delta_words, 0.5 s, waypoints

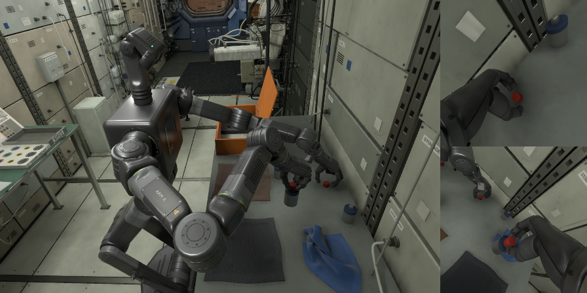R 188 565 612, 0 100 0, 99 0 17, 14, tips 15 32 124, 24 64 126, 6 58 125, -10 43 56, -22 42 51. L 403 772 849, 0 100 1, -94 -1 33, 47, tips 15 -16 124, 24 -78 125, 6 -77 125, -10 -40 66, -21 -40 60. Base. Camera 797, -4 55 84, 100 7 0

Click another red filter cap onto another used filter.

R right 0 tipaway 0 close 14t503518494i497482494m500499499r500499501l501499501 L down 6 near 1 tipaway 0 close 8t500495500i500505500m500505500r500500500l500500500 B500500500
